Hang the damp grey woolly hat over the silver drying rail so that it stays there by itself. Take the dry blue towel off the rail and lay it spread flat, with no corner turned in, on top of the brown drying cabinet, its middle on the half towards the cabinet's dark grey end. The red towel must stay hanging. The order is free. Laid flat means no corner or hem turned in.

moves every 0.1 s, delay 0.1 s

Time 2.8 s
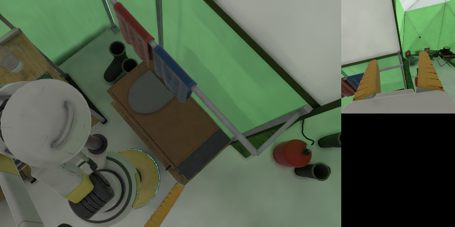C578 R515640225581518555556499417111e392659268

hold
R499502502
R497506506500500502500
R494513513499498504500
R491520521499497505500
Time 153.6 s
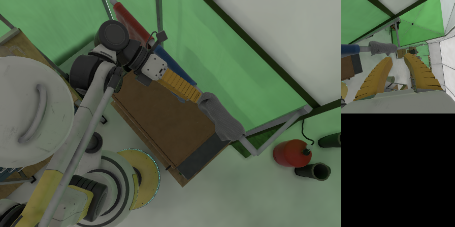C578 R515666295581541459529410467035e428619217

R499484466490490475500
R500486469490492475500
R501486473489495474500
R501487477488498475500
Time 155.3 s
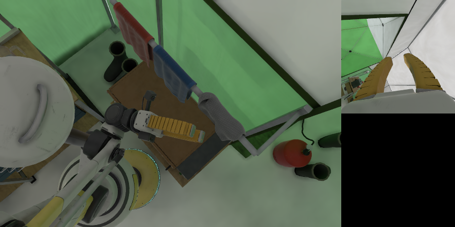C578 R515651269581447475450415516035e424619214

R500509500e501509501
R500512500e500513500
R500515500e500516500
R500518500e500519500
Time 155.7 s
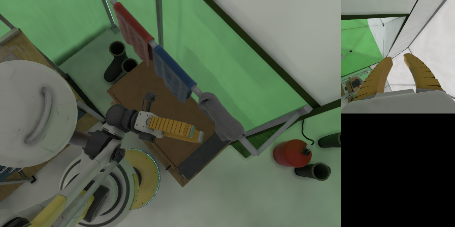C578 R515655269581447475450415516035e425622215

R500521500e501521501
R500524500e502521505
R500527500e505521509
R501526501e503521506
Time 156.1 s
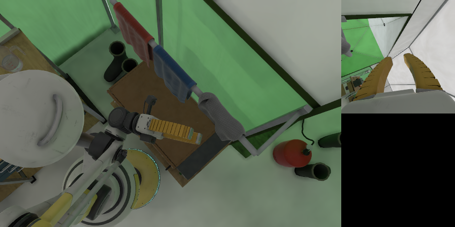C578 R515665269581447475450415516035e425630215

R501522501e501521502
R500521500e500522499
R499522499e500521500
R500521499e500521500
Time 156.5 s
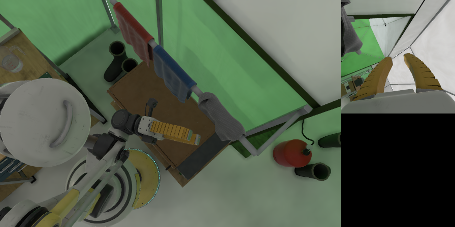C578 R515674269581447474450415516035e426639217

R500522500e500522500
R500521500e500522500
R500521500e500522500
R500520501e500521499
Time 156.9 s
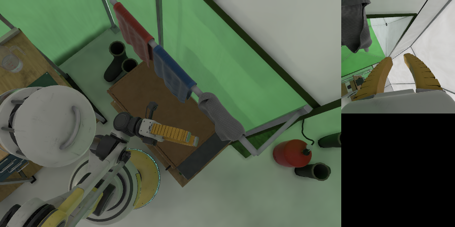C578 R515684269581447475450415516035e426648217

R500522500e501521502
R500522500e500521501
R500521500e500521500
R500520500e500521499
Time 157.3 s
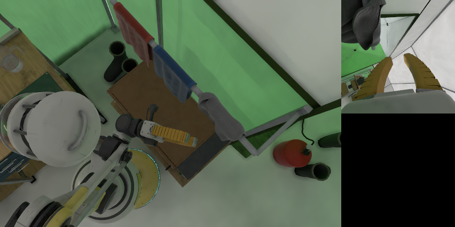C578 R515692269581447475450415516035e426657217

R500520500e500521499
R500520500e500521500
R500521500e500521500
R500521500e500521500
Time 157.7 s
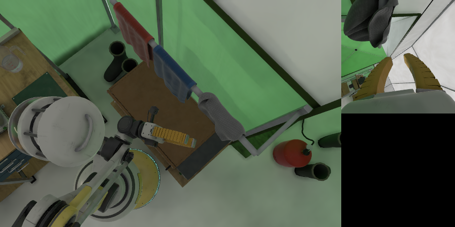C578 R515701269581447475450415516035e426665217

R500521500e500521500
R500520500e500521500
R500522500e501521502
R500522500e501521501
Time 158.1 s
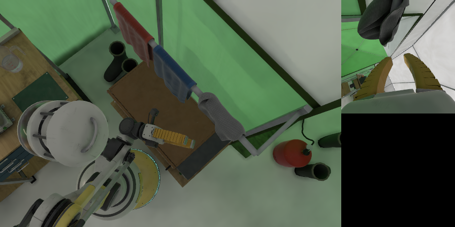C578 R515709269581447475450415516035e426674217

R500521500e500521500
R500520500e499521499
R500521500e500521501
R500521500e500521500
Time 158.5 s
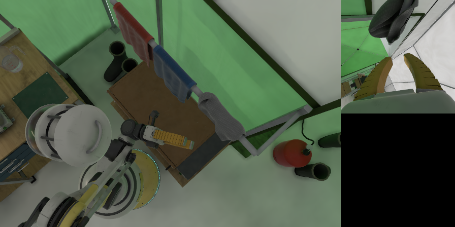C578 R515718269581447474450415516035e426683217

R500521500e500521500
R500521499e500521500
R500521500e500521500
R500520500e500521500
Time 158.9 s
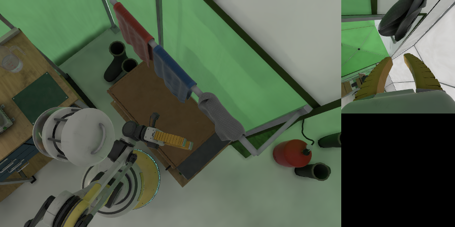C578 R515727269581447475450415516035e426691217

R500519500e499521499
R500520500e500521500
R500522500e501521502
R500521500e501521502
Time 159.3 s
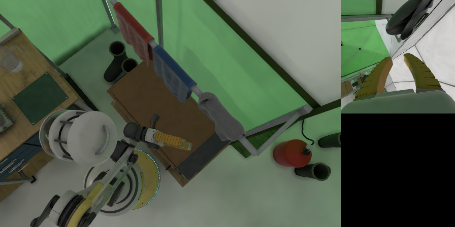C578 R515735269581447475450415516035e426700216

R500521500e500522501
R500521500e500522500
R500520500e499522499
R500517500e497522495
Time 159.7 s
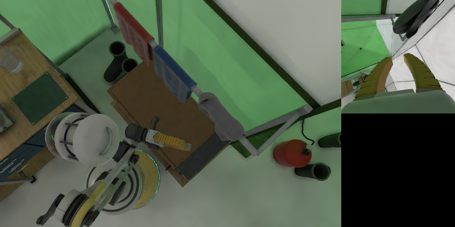C578 R515744269581447475450415516035e426709216

R500512500e497519494
R500509500e499512497
R500506500e501505501
Re501501503
